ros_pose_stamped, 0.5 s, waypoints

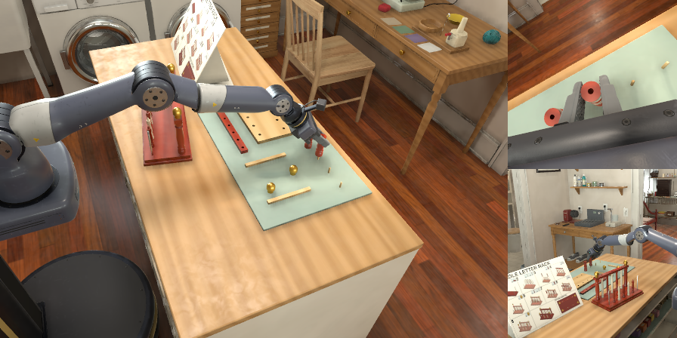R 891 -121 90, 68 -18 -71, -25 -97 0, 23. Base. Camera 288 -871 891, 31 63 -71, 91 -40 4
pose: {position: {x: 0.8906, y: -0.1209, z: 0.0901}, orientation: {x: 0.917, y: -0.115, z: 0.378, w: 0.049}}
gripper: {position: 0.0225}
base: {forward: 0.0000, left: 0.0000, turn_left: 0.000}

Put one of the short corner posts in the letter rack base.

pose: {position: {x: 0.8397, y: -0.0710, z: 0.1295}, orientation: {x: 0.918, y: -0.115, z: 0.377, w: 0.048}}
gripper: {position: 0.0004}
base: {forward: 0.0000, left: 0.0001, turn_left: 0.000}
